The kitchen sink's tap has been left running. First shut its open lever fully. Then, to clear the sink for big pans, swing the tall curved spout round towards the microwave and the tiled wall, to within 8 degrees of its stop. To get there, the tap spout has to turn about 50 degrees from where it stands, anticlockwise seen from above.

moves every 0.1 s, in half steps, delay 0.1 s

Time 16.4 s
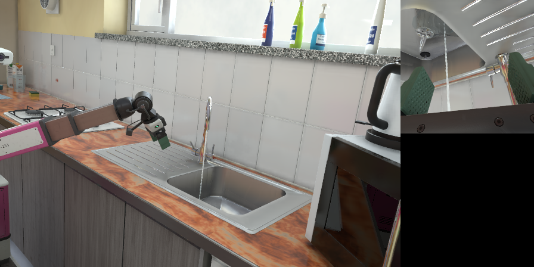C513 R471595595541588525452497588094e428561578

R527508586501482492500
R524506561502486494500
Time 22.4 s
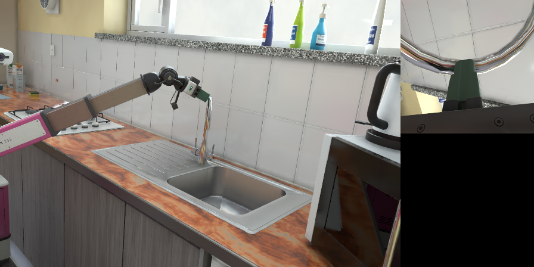C513 R515546615587542525473500596000e449537599

R540498501500476500500
R544498503500472500500
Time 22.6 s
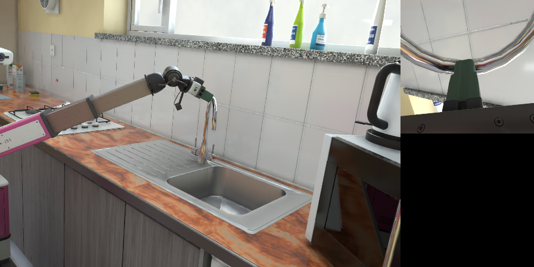C513 R519546615585542531466500594000e453537597

R547498507500472500500
R547498511502472500500
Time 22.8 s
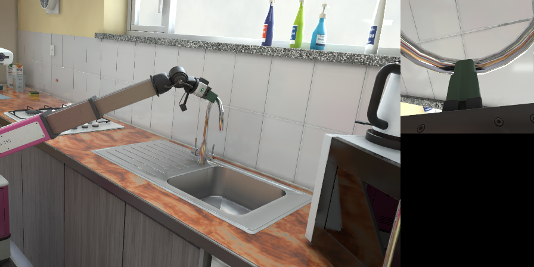C513 R524546616581542540456500590000e459536594

R543498517502472500500
R541496519500472500500
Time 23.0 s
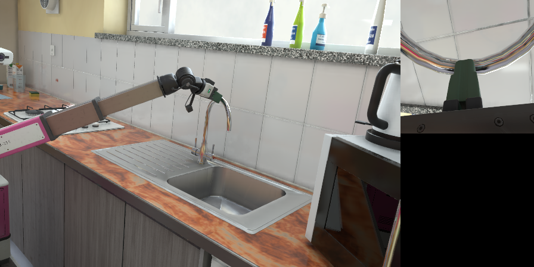C513 R528546618577542548447500585000e466536591

R540496524500472500500
R538496524500472500500
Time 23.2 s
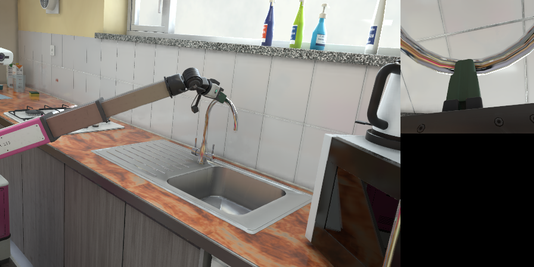C513 R533546620571542556438500579000e473536590

R527498520500478500500
R519498515500486500500
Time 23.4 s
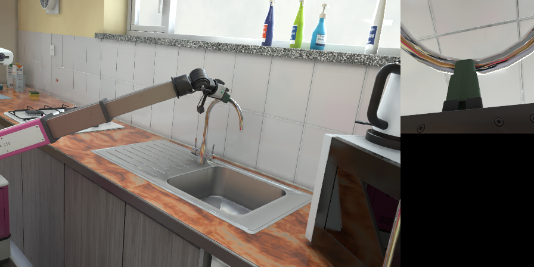C513 R537546623565542563431500572000e480535589

R508498507500492500500
hold
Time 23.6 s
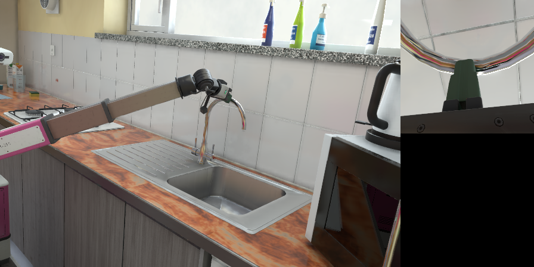C513 R538546624562542566428500569000e484535589

hold
R483498483500502500540
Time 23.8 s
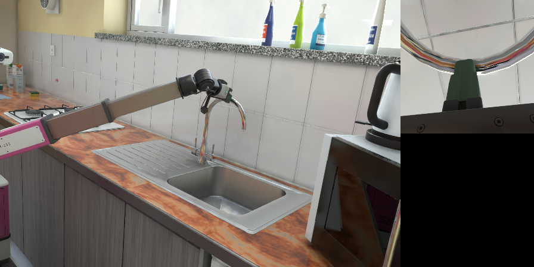C513 R538546624562542566427500568000e485535589

R462496464500502500540
R439492448500502500540
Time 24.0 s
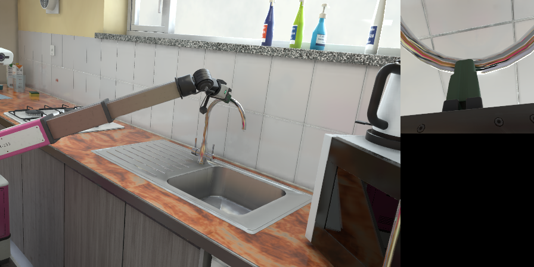C513 R536546622562542566427500569002e484535588

R428488440500500500540
R420486443500500500540
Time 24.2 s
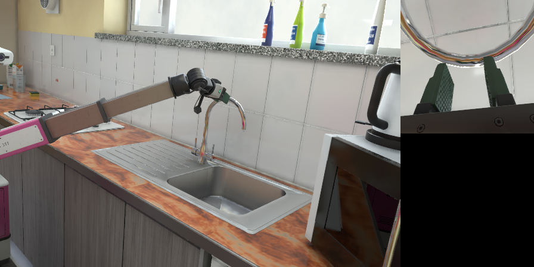C513 R529545617562542566428500569054e478535584

R421484449500500500536
R433484458
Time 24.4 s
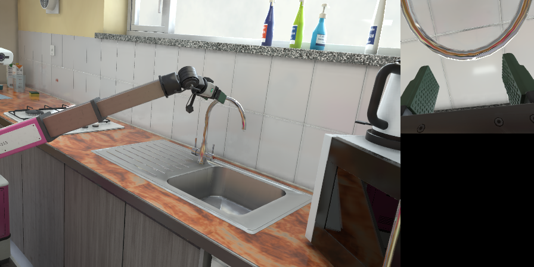C513 R521544611562542566427500569093e470534579

R452488471
R475492486
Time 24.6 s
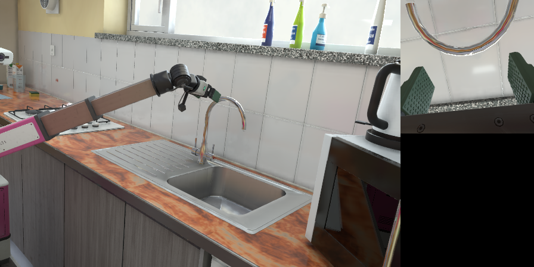C513 R514543607562542566427500569094e462533575

hold
R498496496
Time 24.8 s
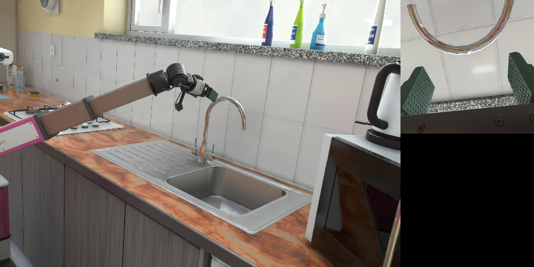C513 R512542606562542566427500569094e459533573

hold
hold
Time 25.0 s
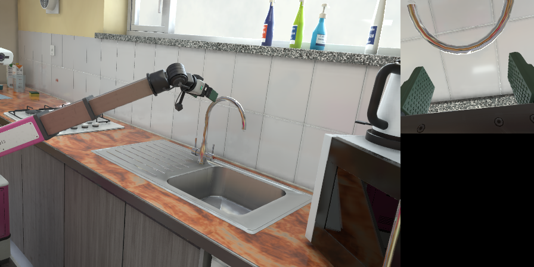C513 R512542606562542566427500569094e459533573

hold
R498496498
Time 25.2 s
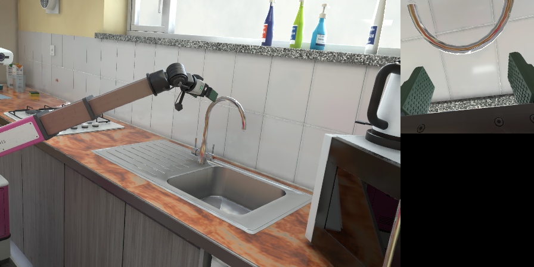C513 R512542606562542566427500569094e459533573

hold
hold
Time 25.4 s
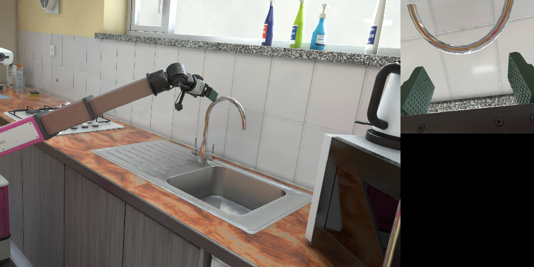C513 R512542606562542566427500569094e459533573

hold
hold
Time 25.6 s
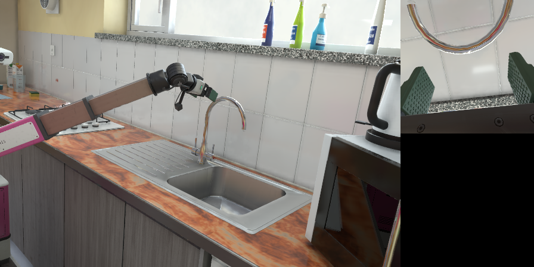C513 R512542606562542566427500569094e459533573

hold
hold
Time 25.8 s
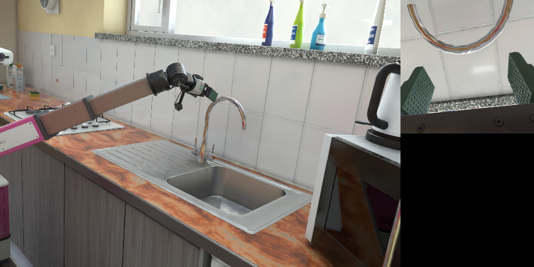C513 R512542606562542566427500569094e459533573

hold
hold
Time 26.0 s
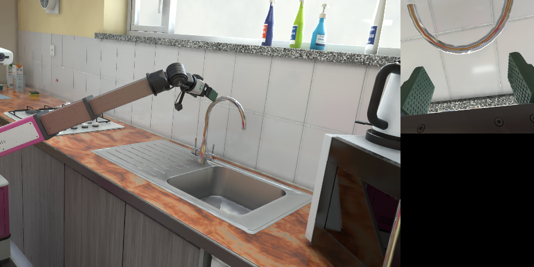C513 R512542606562542566427500569094e459533573

hold
hold
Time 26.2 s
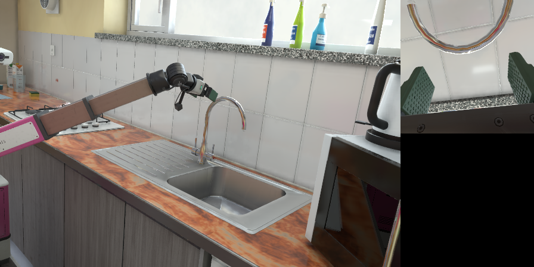C513 R512542606562542566427500569094e459533573

hold
hold
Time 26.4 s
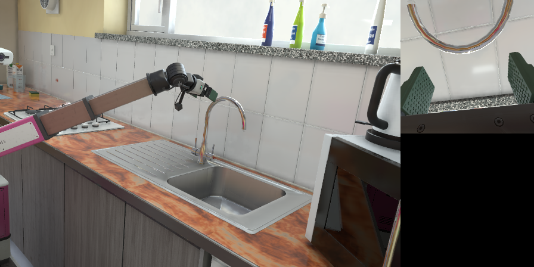C513 R512542606562542566427500569094e459533573

hold
hold
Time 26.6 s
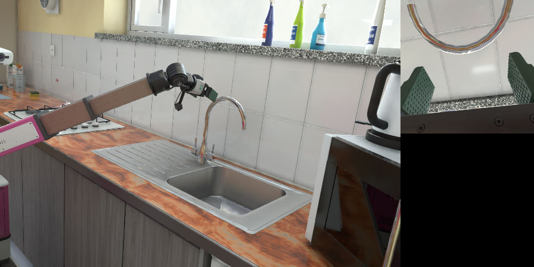C513 R512542606562542566427500569094e459533573

hold
hold
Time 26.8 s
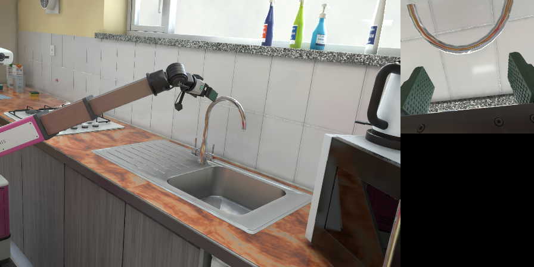C513 R512542606562542566427500569094e459533573

done
